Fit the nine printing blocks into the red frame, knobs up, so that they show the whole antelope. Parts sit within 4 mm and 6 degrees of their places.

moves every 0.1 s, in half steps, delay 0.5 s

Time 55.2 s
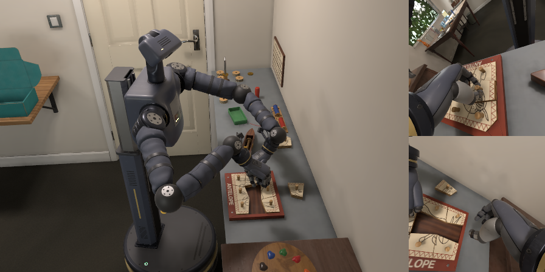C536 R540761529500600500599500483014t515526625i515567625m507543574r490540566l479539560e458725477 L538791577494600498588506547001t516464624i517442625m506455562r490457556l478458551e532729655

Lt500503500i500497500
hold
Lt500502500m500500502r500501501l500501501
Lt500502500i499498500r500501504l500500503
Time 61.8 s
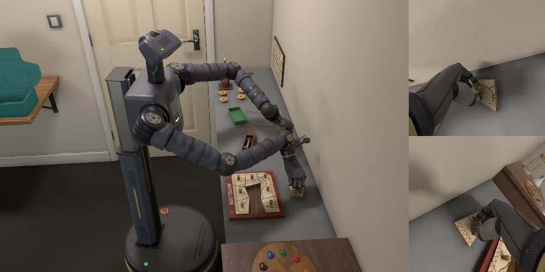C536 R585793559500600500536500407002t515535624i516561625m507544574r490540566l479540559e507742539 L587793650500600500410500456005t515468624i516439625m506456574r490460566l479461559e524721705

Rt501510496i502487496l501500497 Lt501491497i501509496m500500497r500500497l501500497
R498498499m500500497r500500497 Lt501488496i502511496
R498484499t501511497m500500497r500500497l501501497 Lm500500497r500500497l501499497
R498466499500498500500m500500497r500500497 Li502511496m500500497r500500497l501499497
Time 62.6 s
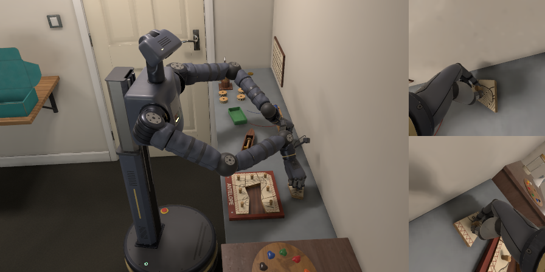C536 R585791559500600500536500407000t515537624i516559625m507544570r490540562l479539556e507741538 L588793650500600500410500456001t515465624i516443625m506456571r490460563l479460556e524721705

R466480480503434505500e459496406
R465492482503432503500m500500497r499501498l500501498e453500413
R467498485503432503500e451498420 Lm500500497r500499498l500499499
R467498485503432503500e450494426
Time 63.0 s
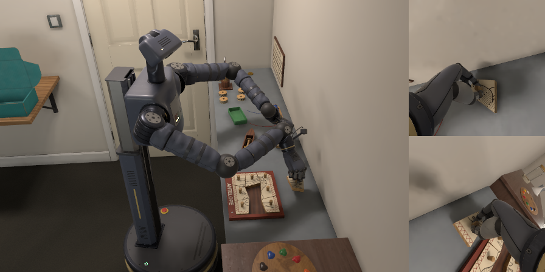C536 R581777557498600500558501419000t515537624i516559625m507544567r491540559l479540553e506738528 L588793650500600500410500456001t515465624i516443625m506456568r490460560l479460554e524721705

R467500483505432503500m500501499r500502499l500501499
R465500482505432503500 Lt502489497m500499498r499499499l500499499
R467500483505434503500
R467498483505434503500
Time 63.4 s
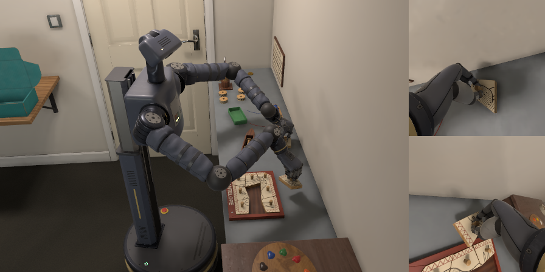C536 R575775554496600501587504451000t515537624i516559625m507544564r490541557l479541551e497737510 L588793650500600500410500456001t515465624i516443625m506456566r490459557l479460552e524721705

R467500483507432504500
R467500483508432502500
R468500481508432502500
R468498481508432502500
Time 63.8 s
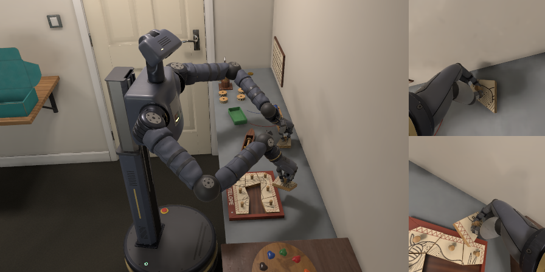C536 R567775550493600501600507505000t515537624i516559625m507545563r490543556l478542551e486735497 L588793650500600500410500456001t515465624i516443625m506455563r490458556l478458551e524721705

R467500483508432502500
R467500485508432502500
R467500485509432505500
R467500483509432505500
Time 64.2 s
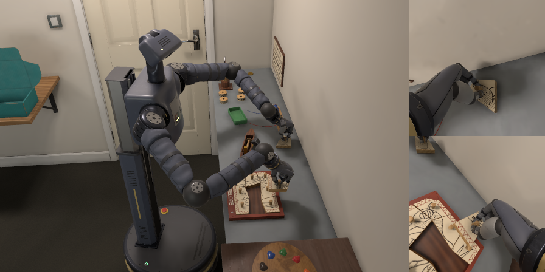C536 R560776547491600502588507547000t515537624i516559625m507545563r490543556l478542551e478733489 L588793650500600500410500456001t516465624i516443625m506455562r490458556l478458551e524721705

R467500485510432503500
R467500485510432501500e520498512
R467500483510432501500e523496515
R467502483510432503500e528498520
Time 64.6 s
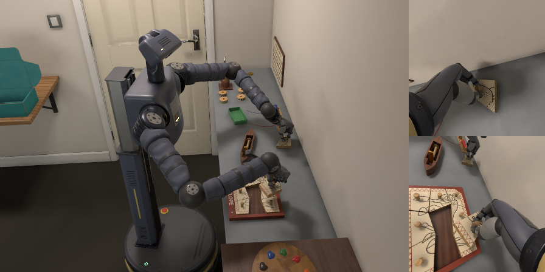C536 R552775543487599502550504587000t515537624i516559625m507545563r490543556l478542551e477733488 L588793650500600500410500456001t516465624i516443625m506455562r490458556l478458551e524721705

R467506485512434503500e527502522
R469512485512436503500e525506523
R473522486510444501500e521506520
R478532490506456500500
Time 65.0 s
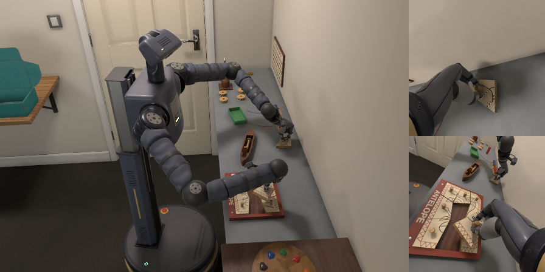C536 R546776540486599503508498600000t515537624i516559625m507545563r490543556l478542551e480733491 L588793650500600500410500456001t516465624i516443625m506455562r490458556l478458551e524721705

R488534492504476501500
R496528499
R498516499498498501500
hold
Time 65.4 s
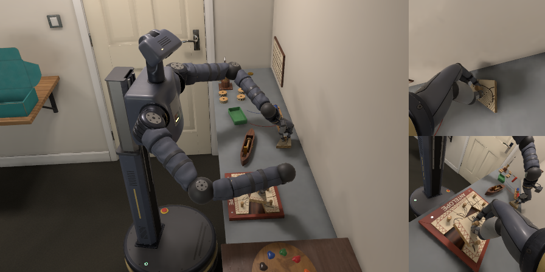C536 R539779536483598504460489591000t515537624i516559625m507545563r490543556l478542551e485734495 L588793650500600500410500456001t516465624i516443625m506455562r490458556l478458551e524721705

hold
hold
hold
R500500500
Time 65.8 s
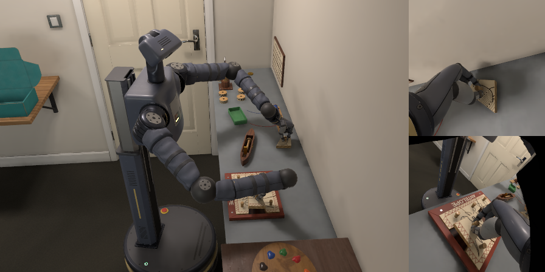C536 R538784536482598504453488588000t515537624i516559625m507545563r490543556l478542551e486736497 L588793650500600500410500456001t516465624i516443625m506455562r490458556l478458551e524721705

R500502500500502500500t502510497
R501508498495506503500
R501512498495506505500
R502514501
R502512499
R507506498
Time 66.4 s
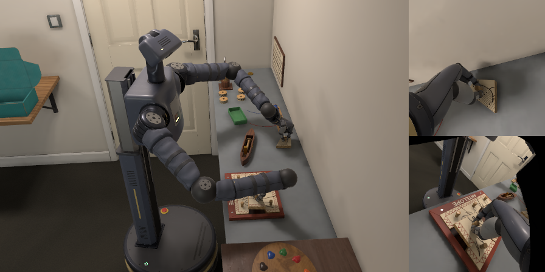C536 R538784536482598503454489588000t515537624i516559625m507545563r490543556l478542551e486736497 L588793650500600500410500456001t516465624i516443625m506455562r490458556l478458551e524721705

R505504497500500494500
R499504498500500484500
R492506498499500479500
R490508499501500480500
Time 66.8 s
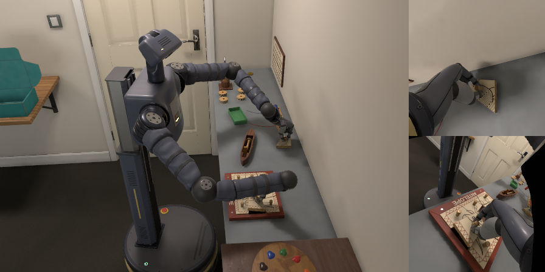C536 R538787535480598501456490589000t515537624i516559625m507545563r490543556l478542551e487736498 L588793650500600500410500456001t516465624i516443625m506455562r490458556l478458551e524721705

R492512498502500484500
R497514497
R499514498 Lt503489496i501510496r500499500
R501508498
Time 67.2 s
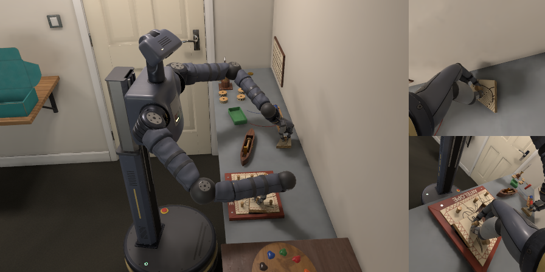C536 R538789535491600501455495589000t515537624i516559625m507545563r490543556l478542551e484737495 L588793650500600500410500456001t516465624i516443625m506455562r490458556l478458551e524721705

R500504500t501505498i501495498
Rt501500500i500499500
Rt500498500i500501500
Rt500497500i500503500
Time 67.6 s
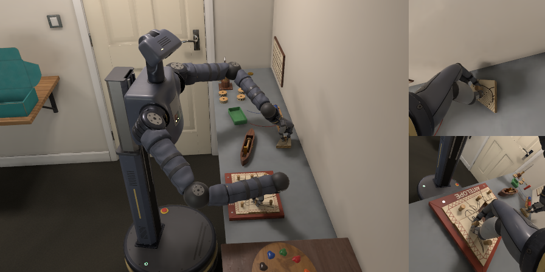C536 R538791535496600502455496589000t515537624i516559625m507545563r490543556l478542551e480738493 L588793650500600500410500456001t516465624i516443625m506455562r490458556l478458551e524721705

Rt500496500i500504500
Lt500489497
Ri499501500
Rt500498500
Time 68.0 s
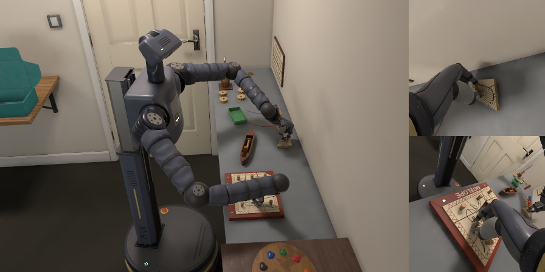C536 R538792535496600502455496589002t515535624i516560625m507545563r490543556l478542551e480738493 L588793650500600500410500456001t517465624i516443625m506455562r490457556l478458551e524721705

Ri500499500
Rt500499500
hold
hold
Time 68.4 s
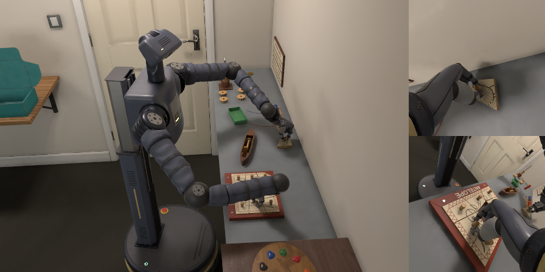C536 R538792535496600502455496589007t515532624i516564625m507545563r490543556l478542551e480738493 L588793650500600500410500456001t517465624i516443625m506455562r490457556l478458551e524721705

R500486500t500495500i499503500m500500502r500498503l500499501 L500486500
R500466500i499504500m500499507r500498506l501498505 L499468498
R499436498m500499505r500498506l500498504 L494440490499508502500e502466509
R498410493m500497505r500500503l501499506 L489422480499518502500
R496392478498500499500m499498504r500500502e498450477 L476428458498536501500
R491390456499500498500r500500502l501500504 L465450439496554501500
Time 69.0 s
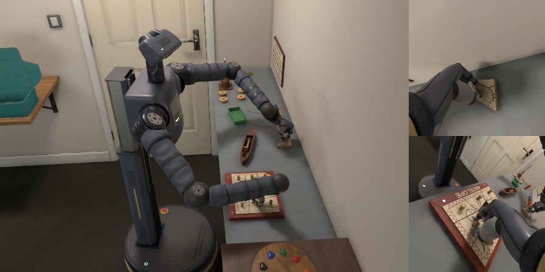C536 R538792535496600502455496589007t515531624i516563625m507545563r490543556l478542551e480738493 L587793650500600500410500456001t517465624i516443625m506455562r490457556l478458551e524721705

R485416425499500498500r500499503l500500502 L461474429496564501500
R483450402499500498500m500501502r500500502 L460490425496566501500
R484480398499500498500r500500502 L461498423496564501500e499498502
R486494413499500496500 L460500425494564500500t499489497e503494497
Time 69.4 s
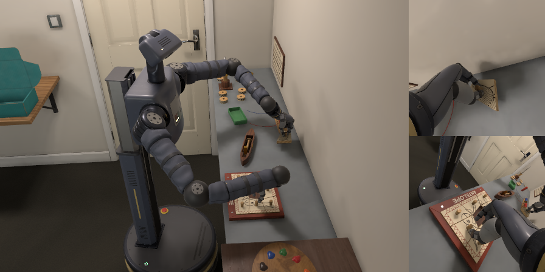C536 R538777533496600502455497589013t515527624i515567625m507542569r490540562l479539556e480731490 L586780646500600499406499465001t517465624i516443625m506455562r490457556l478458551e523714708

R490500439m500501501 L460500427492564500500e506492491
R492500462m500501501e488486491 L460500427492564500500e510498486
R496500484m500501501 L462498427492564500500
L462500427492564498500
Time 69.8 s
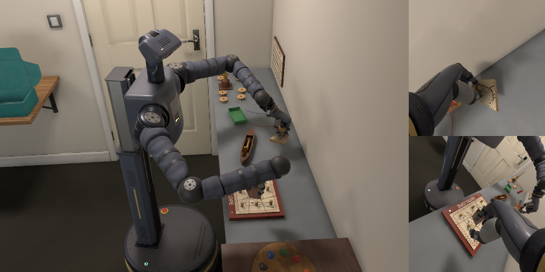C536 R535761517498600501455499589013t515527624i515567625m506542572r490540565l479539559e474724484 L578775631498600497401498510001t517465624i516443625m506455562r490457556l478458551e523713709

L460502427492566498500
L460500427492566498500
L462498427493564496500
L462500427491564495500
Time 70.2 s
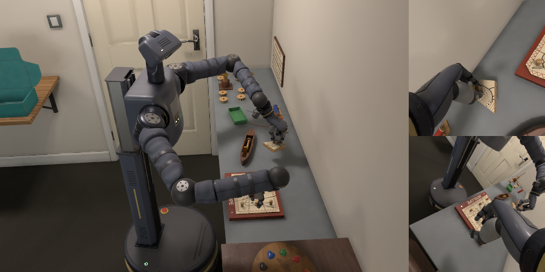C536 R533761505500600500455500589013t515527624i515567625m506543574r490540566l479539559e471721481 L568775613496600493420501560001t515465624i516443625m506455562r490457556l478458551e524712706

L460500427491564495500
L460500427491564495500
L460500427491564495500t502489496
L460500425491566494500
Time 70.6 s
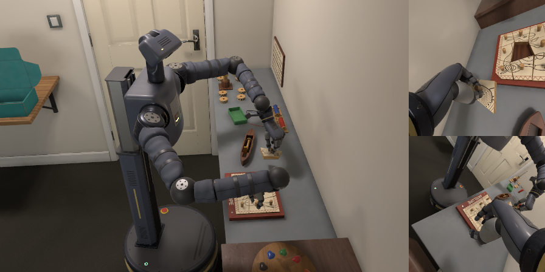C536 R533761505500600500455500589013t515527624i515567625m506543574r490540566l479539559e471722481 L559775597494599491456506590001t515465624i516443625m506455562r490457556l478458551e528713698

L460500425489566493500e509532413
L460500427489564493500
L459504429489562493500
L461508431489560493500
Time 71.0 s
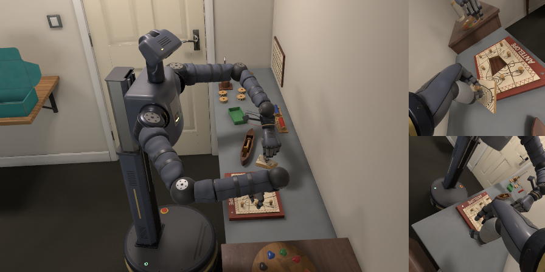C536 R533761505500600500455500589013t515527624i515567625m506543574r490540566l479539559e471722481 L552776584492599488496512599001t515465624i516443625m506455562r490457556l478458551e532720685

L468520442491552494500
L477528454493540494500
L486530475495522495500
L496524493
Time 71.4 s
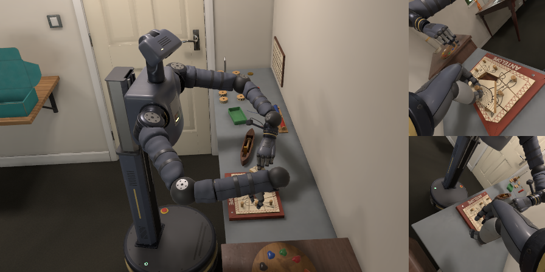C536 R533761505500600500455500589013t515527624i515567625m506543574r490540566l479539559e471721481 L543776568490598485542518589001t515465624i516443625m506455562r490457556l478458551e533727665

L501514502
hold
hold
L500500500
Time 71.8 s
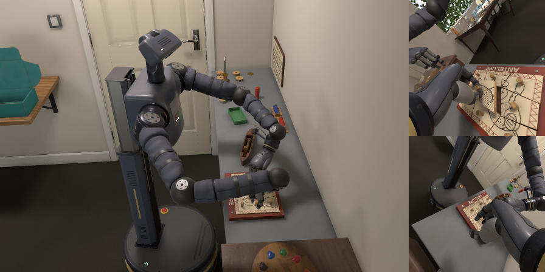C536 R533761505500600500455500589013t515527624i515567625m506543574r490540566l479539559e471721481 L537780556488598483570520568001t515465624i516443625m506455562r490457556l478458551e530731649

L500500500502498501500
L500504500506492502500e504492501
L500508500508486502500
L500512500506488502500
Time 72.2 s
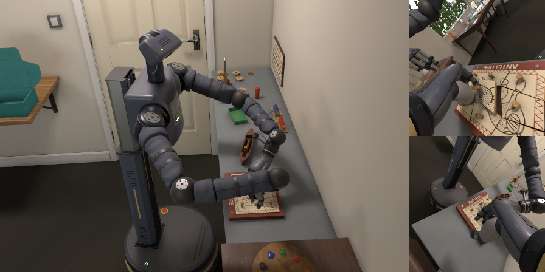C536 R533761505500600500455500589013t515527624i515567625m506543574r490540566l479539559e471721481 L537783556489598483571520567001t515465624i516443625m506455562r490457556l478458551e530732649

R500498500 L502512501
L505510505
L508506510
L505506505507500496500
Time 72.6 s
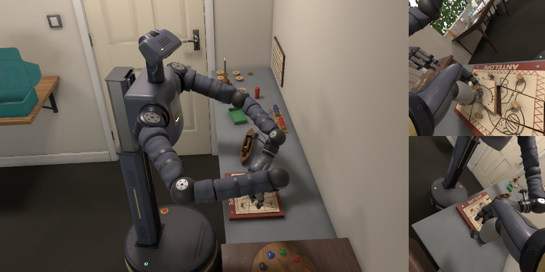C536 R533761505500600500455500589013t515527624i515567625m506543574r490540566l479539559e471722481 L537784556489598486567518572001t515465624i516443625m506455562r490457556l478458551e530731649

L499510498517500490500
L496512493520502489500
L496514493517500490500
L495516495510500494500
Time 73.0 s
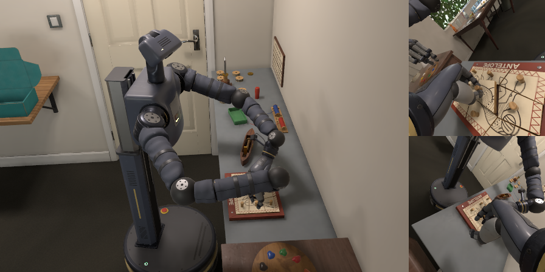C536 R533761505500600500455500589013t515527624i515567625m506543574r490540566l479539559e471722481 L538786556489599486565517574001t515465624i516443625m506455562r490457556l478458551e530732650

L499514498
L498512499
L500508500500500500500t501492498i501508498
Lt500497499i500503499
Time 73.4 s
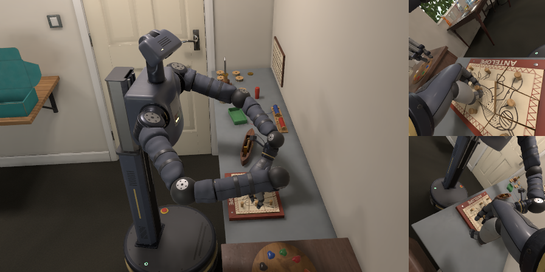C536 R533761505500600500455500589013t515527624i515567625m506543574r490540566l479539559e471722481 L538789556496600499567504575001t515465624i516443625m506455562r490457556l478458551e530729644

Lt500501500i500499500
Lt500502500i500498500
Lt500503500i499497500
Lt500503500i499497500
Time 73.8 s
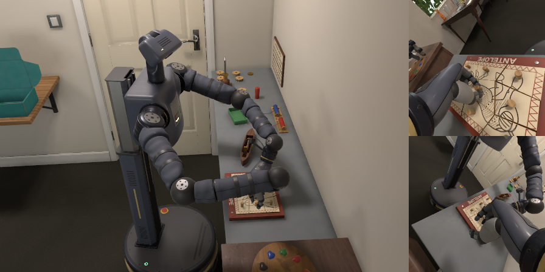C536 R533761505500600500455500589013t515527624i515567625m506543574r490540566l479539559e471722481 L538792556497600500567502575001t515465624i516443625m506455562r490457556l478458551e529730643

Lm500500501
Lt500502500i500497500m500500502r500500503l500501501
Lm500501504r500501504l501502505
Lm500501506r500502507l500502504
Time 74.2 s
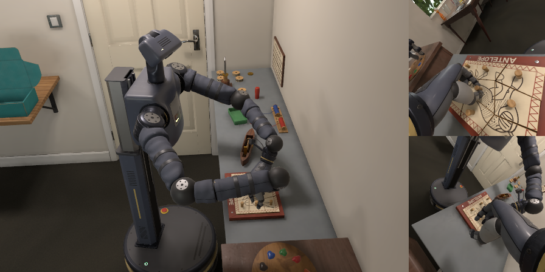C536 R533761505500600500455500589013t515527624i515567625m506543574r490540566l479539559e471722481 L538792556497600500567502575004t515467624i516440625m506455562r490457556l478458551e529730643

Lt500501500m500503506r500501504l501501506
Lm500501506r500500503
Lm500500505r500500502l501500504
Lr500500502l500500502
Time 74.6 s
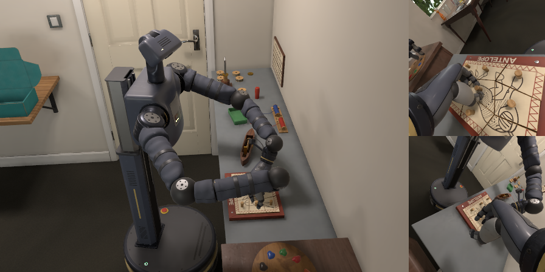C536 R533761505500600500455500589013t515527624i515567625m506543574r490540566l479539559e471722481 L538792556497600500567502575009t515470624i515437625m506455564r490457558l478459552e529730643

hold
L498498501t500504500i499495500m500500501r500501501
L498488501t500513500i499487500r500501501
L500472500t500520500i499480500
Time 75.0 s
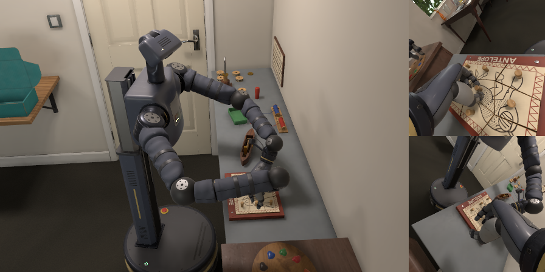C536 R533761505500600500455500589013t515527624i515567625m506543574r490540566l479539559e471722481 L538792556497600500567502575009t515470624i516436625m506457572r490458563l479461558e529730643

L500446500t500517500i500483500e512464508
L499420502500498500500r500500501
L501400511500494500500
L500392523500488500500
L502398546502474501500e521436576
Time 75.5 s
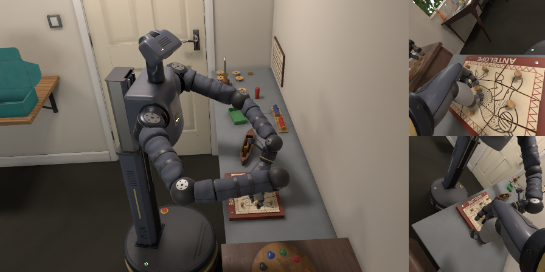C536 R533761505500600500455500589013t515527624i515567625m506543574r490540566l479539559e471722481 L537790556497600500567502575021t515478624i515428626m506457574r490459565l478461559e530729644

L503416567502458499500
L505448588501448498500
L502478598501442498500
L502494600500440500500
